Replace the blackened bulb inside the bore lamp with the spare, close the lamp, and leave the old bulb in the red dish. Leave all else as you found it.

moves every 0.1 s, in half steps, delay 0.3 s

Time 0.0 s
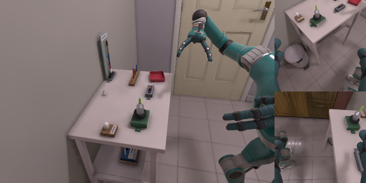C536 R560592447476556421403486520126t500425646i512574647m488574647e628609507 L560577330447561559579510560126t500575645i512426647m488426647e588594243

hold
R500496500e491506498 L500496500
R500484500e474514494 L502484499e509480496
R500470500e463510491 L502470501e515464494
R502458499501500502500e463496491 L502458499501500502500e517452494
R502448499e461486492 L500448500e514446496
R500446500e463478493 L502444499e510444499
R500454500e476474494 L500452500e512450499
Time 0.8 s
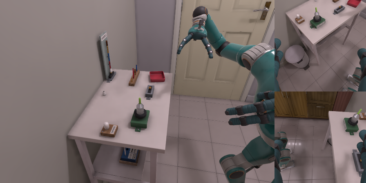C536 R561585447475556421403486520126t500425646i512574647m488574647e622610506 L560571330447561559579511560126t500575645i512426647m488426647e590587242

R502462499e484476494 L500462500498500501500e512458499
R502460499501500502500e486474493 L502460499e512458499
R500458500e486472493 L502458501e514458498
R500460500e488470493 L501462502e518460497
R500460500e489470490 L500460500501500502500e520460499
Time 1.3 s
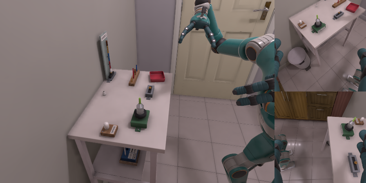C536 R561574447475556421403485520126t500425646i512574647m488574647e615605505 L561559330447561559579512560126t500575645i512426647m488426647e593575242

R500460500e489468490 L500460500e522458498
R500462500e489470488 L500462500e524458498
R498468501e490474486 L498468499499500498500e527462499
R498478499499500498500e496478485 L496480499e532470498
R496494499e494492485 L494498500501500498500e524486498
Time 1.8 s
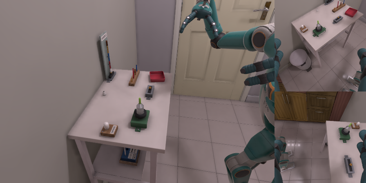C536 R561561447475556421403485520126t500425646i512574647m488574647e611595502 L561546330446560559579512560126t500575645i512426647m488426647e599561241

R496504499501500498500e492504492
L498504499
L502494499500500500500
R502496501
hold
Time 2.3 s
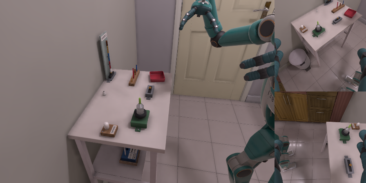C536 R560559446476556421403487520126t500425646i512574647m488574647e609593499 L560545330448561559579510560126t500575645i512426647m488426647e604558241

L500498500 B505501500
B517503500
B532506501
B545508501
B553510501
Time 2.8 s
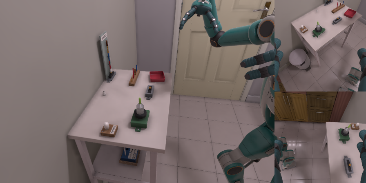C536 R559559446475556421403486520126t500425646i512574647m488574647e606592498 L558544330447561559579510560126t500575645i512426647m488426647e601558240

B555510501
B553510501
B546509500
B536507500
B521504500
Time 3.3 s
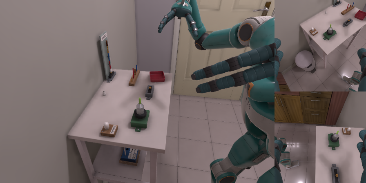C536 R530559436476556421403486520126t500425646i512574647m488574647e579592489 L530545320447561559579510560126t500575645i512426647m488426647e575558231

B507501500
hold
hold
hold
hold
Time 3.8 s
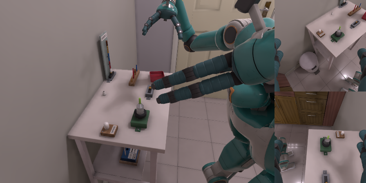C536 R520559432476556421403487520126t500425646i512574647m488574647e569592485 L520545316448561559579510560126t500575645i512426647m488426647e564558227

hold
hold
R492510492502510493500t500501500i500499500m500499500e518488512
R478522481506524484500t500510500i500490500m500490500e533474522
R467534469509536477500t500512500i500488500m500488500e528468522
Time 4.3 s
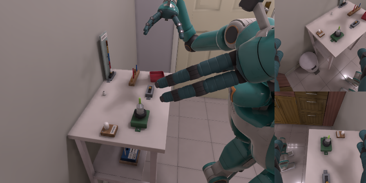C536 R521559433476556421403486520126t500425646i512574647m488574647e569592485 L521544316447561559579510560126t500575645i512426647m488426647e565558227

R457542462510548475500t500511500i500489500m500489500 L500500500
R449552453509560471500t500508499i500490499m500490499
R443558449505568472500t500506500i500489500m500489500
R441560447502574477500t500506500i500489500m500489500
R443558449499572482500t500506500i500490500m500490500
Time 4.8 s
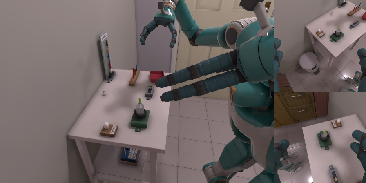C536 R512568426464567435413502549107t500437646i512561647m488561647e575586490 L521544316447561559579510560126t500575645i512426647m488426647e565558227

R454548456496560491500t500507500i500496500m500496500
R464536466495548495500t500508500i500496500m500496500e468432498
R470530471495542497500t500499500e463428493
R468532473496540499500t500510500i500488499m500488499e448460483
R466536472492542500500t500503500i500499500m500499500e430516471
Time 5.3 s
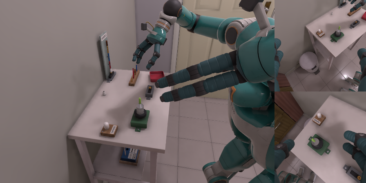C536 R495584412444575465462515591083t500448646i512548647m488548647e567564492 L521545316447561559579510560126t500575645i512426647m488426647e565558227

R463534468490546503500t500506500i500497500m500497500
R462540464489548505500t500499499i500505500m500505500
R452546457484558510500
R446554450478568512500t500499500
R463548454469574500500e423564404
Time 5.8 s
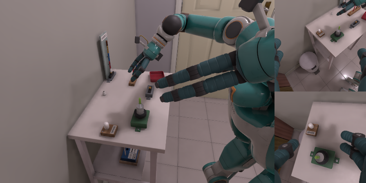C536 R486592406434573483498521598072t500454646i512543647m488543647e552565486 L521545316447561559579510560126t500575645i512426647m488426647e564558227

R488538468457574486500e442506435
R509522487453570471500e459462469
R527514499454566458500e473438492
R535500507456566451500e484420508
R540500510462566448500e493428514
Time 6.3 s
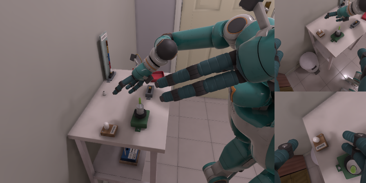C536 R479605396437577507562545564076t500453646i512546646m488546646e529580462 L521545316447561559579510560126t500575645i512426647m488426647e564558227

R540500510470562450500e496450509
R535496507478556456500e499466504
R529500507484548463500e498486501
R522498507490540470500e500486500
R517502504495530474500e498482501
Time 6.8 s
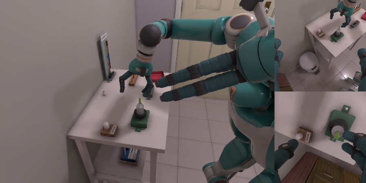C536 R490606397480598503598520502076t500453646i512546646m488546646e526564464 L521545316447561559579510560126t500575645i512426647m488426647e565558227

R511498503498520484500e500482500
R507502502497510490500
hold
R500502500500500500500
hold
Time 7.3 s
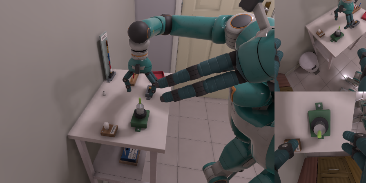C536 R494605398500600500597500476076t500453646i512546646m488546646e526560465 L521544316447561559579510560126t500575645i512426647m488426647e565557227

R499500498500502500500t500503500i500496500m500496500
R499508498500514500500t500504500i500497500m500497500
R498520499500528500500t500514499i500489500m500489500
R496534499500544500500t500501500i500499500m500499500
R495542497500560500500t500513498i500489499m500489499
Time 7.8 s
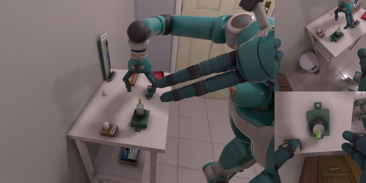C536 R494606398500600500596500472072t500455646i512544646m488544646e526561464 L521545316447561559579510560126t500575645i512426647m488426647e565558227

R495548497502572499500t500496500i500502500m500502500
R496552499502580501500t500497500
R498552501501582502500
R500550500500582500500
R502544499500574500500
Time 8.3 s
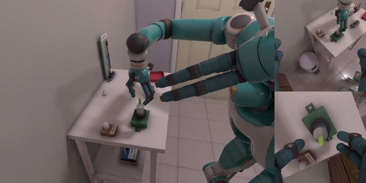C536 R493618398500600501564500423061t500461645i512539646m488539646e526567464 L521545316447561559579510560126t500575645i512426647m488426647e565558227

R502536499500564500500
R499530498501552502500
R500524500501540502500
R500518500500530500500
R500510500498520501500
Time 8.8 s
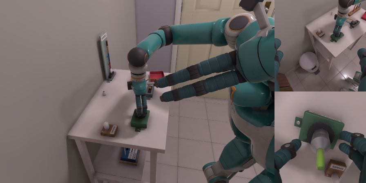C536 R493628398500600500509500400066t500458645i512541646m488541646e528573463 L521544316447561559579510560126t500575645i512426647m488426647e565558227

R500504500500510500500
hold
hold
R500506500500502500500t500505500i500495500m500495500
R500512500498506501500
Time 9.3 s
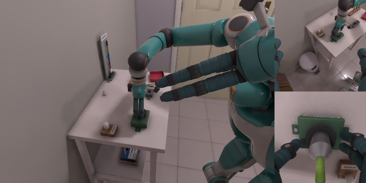C536 R493632398500600500488500401066t500458645i512541646m488541646e528576463 L521544316447561559579510560126t500575645i512426647m488426647e565558227

R500514500498508501500t500505500i500495500m500495500
R500512500500508500500t500505500i500495500m500495500
R502508499500506500500t500505500i500495500m500495500
R500502500t500501500i500495500m500495500
Rt500499500i500495500m500495500
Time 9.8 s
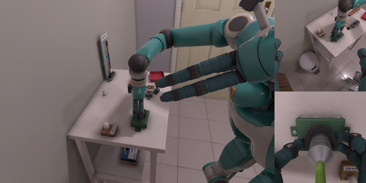C536 R493635398500600500483500402055t500463645i512536647m488536647e529578463 L521545316447561559579510560126t500575645i512426647m488426647e565558227

Rt500507499m500496499
R500500500t500521495i500487497m500487497
R500500500500492500500t500533489i500478494m500479494
R500500500500450500500t500534488i500476493m500476493
R500498500500406500500t500534488i500474493m500475493
R502498499500384500500t500533488i500473492m500475493
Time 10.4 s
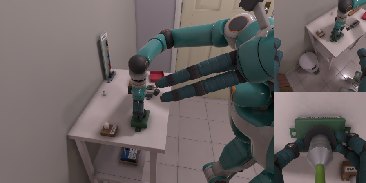C536 R493635398500600500482500402049t500466645i512532647m488532646e529578463 L521545316447561559579510560126t500575645i512426647m488426647e565558227

R502498499500380500500e494480502
R502498499500380500500
R502500499500380500500
R502500499500380500500
R502498501500380500500
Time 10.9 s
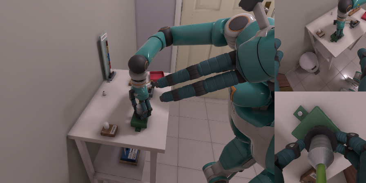C536 R493635398500600500567500426048t500467645i512532647m488532646e528575463 L521545316447561559579510560126t500575645i512426647m488426647e565558227

R502500501499380498500
R502500501499382498500
R501500502500382500500
R501500502498380501500
R501500502498380501500
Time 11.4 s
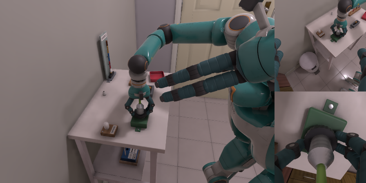C536 R493635397500600500592500539048t500467645i512532647m488531646e527571463 L521545316447561559579510560126t500575645i512426647m488426647e565558227

R501500502500382500500
R501500502500382500500e496484501
R501500502500382500500
R501500502500380500500
R499500502498380501500
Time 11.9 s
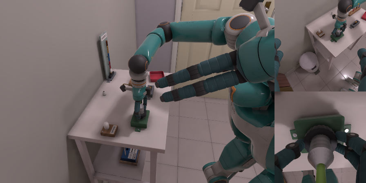C536 R493635397500600500504500600048t500467645i512532646m488531646e526568464 L521545316447561559579510560126t500575645i512426647m488426647e564558227

R499500502498382499500
R499500502500382500500 L500500500
R500500500500380500500
R500500500500380500500
R500500500498382499500
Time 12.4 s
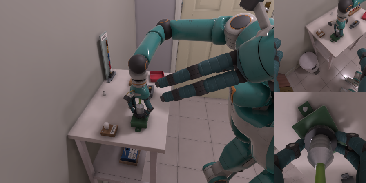C536 R493635398500600500412500547048t500467645i512532646m488531646e526566464 L521544316447561559579510560126t500575645i512426647m488426647e564558227

R500500500498382499500e498486499
R500500500499380498500
R500500500500388500500
R500500500500430500500
hold
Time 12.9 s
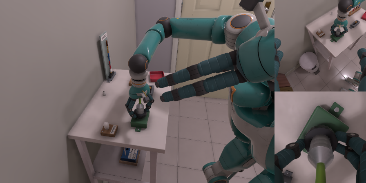C536 R493634398500600500413500451048t500467645i512532646m488531646e526564464 L521544316447561559579510560126t500575645i512426647m488426647e564558227

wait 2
Rt500517496i500486497m500487497
Rt500501500i500499500m500499500
Rt500499500i500501500m500501500
R501498498500510500500t500497500i500502500m500502500
R501498498500550500500t500497500i500503500m500503500
R500500500500594500500t500495500i500505500m500506500
